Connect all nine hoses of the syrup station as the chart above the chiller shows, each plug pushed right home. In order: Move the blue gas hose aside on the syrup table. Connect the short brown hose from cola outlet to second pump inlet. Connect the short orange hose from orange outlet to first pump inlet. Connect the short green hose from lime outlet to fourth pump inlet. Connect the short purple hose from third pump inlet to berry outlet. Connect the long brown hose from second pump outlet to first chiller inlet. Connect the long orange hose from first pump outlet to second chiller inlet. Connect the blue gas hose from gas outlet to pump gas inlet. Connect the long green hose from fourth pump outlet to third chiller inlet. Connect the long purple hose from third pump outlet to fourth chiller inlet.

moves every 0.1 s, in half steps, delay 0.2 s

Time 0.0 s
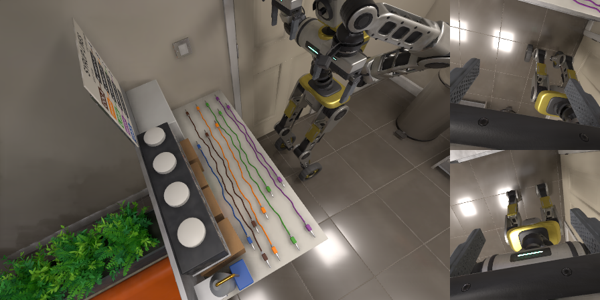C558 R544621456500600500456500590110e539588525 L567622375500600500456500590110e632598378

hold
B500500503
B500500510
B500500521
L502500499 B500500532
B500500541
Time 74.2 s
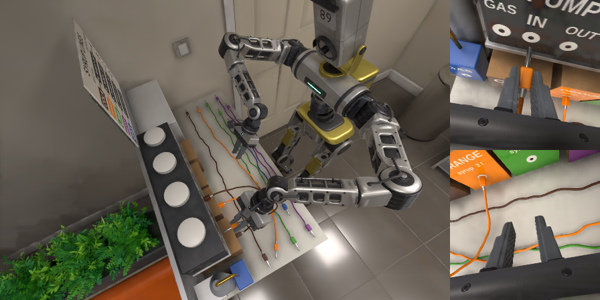C558 R490700365455581461456518588027e493627449 L487685288437572469456500590015e593636299

L494502495
L487502491498500501500
L481502491
L479500492
L480498489
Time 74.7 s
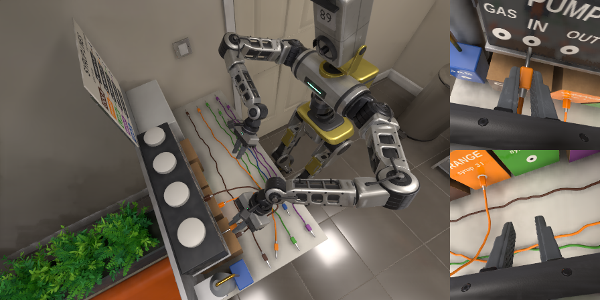C558 R490700365455581461456518588027e493627449 L484685287437571469456500590015e590637299

L480500489499500502500
L483502491
L485500492499500502500
L483500491
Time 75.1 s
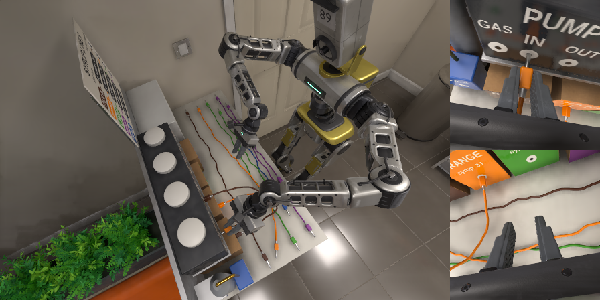C558 R490700365455580461456518588027e493627449 L480685285436571469456500590015e587638300

L483500493
L485500492
L483500491
L480502489
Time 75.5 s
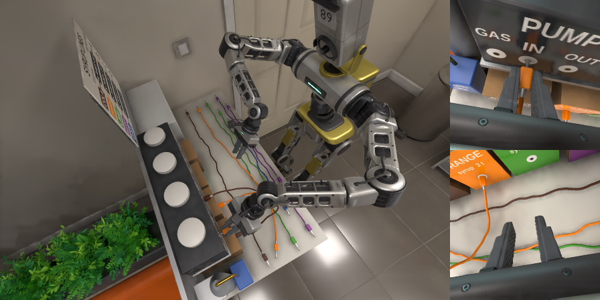C558 R490699365455580461456518588027e493627449 L479685284437571469456500590015e585638301

L478502490
L485500492
L488500493
hold
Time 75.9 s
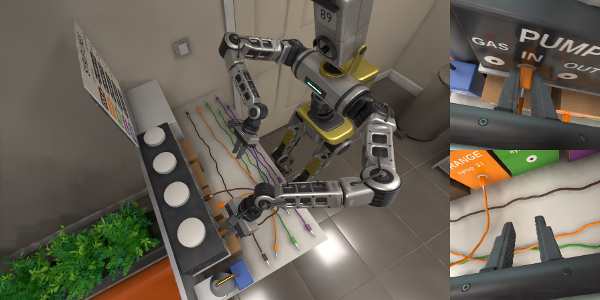C558 R490700365455580461456518588027e493627449 L476685283436570468456501590015e583638301

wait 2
L494500495
L498502499
hold
L498502499501500502512
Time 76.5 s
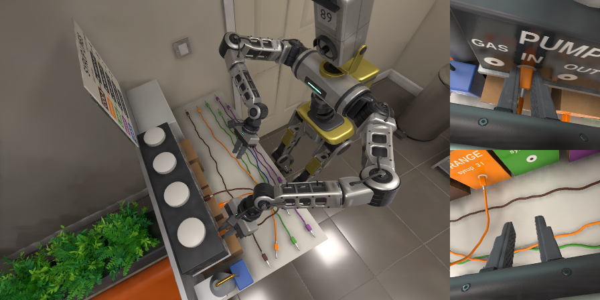C558 R490700365455580461456518588027e493627449 L476685283436570468456500590015e583639301

hold
hold
L500500500
hold
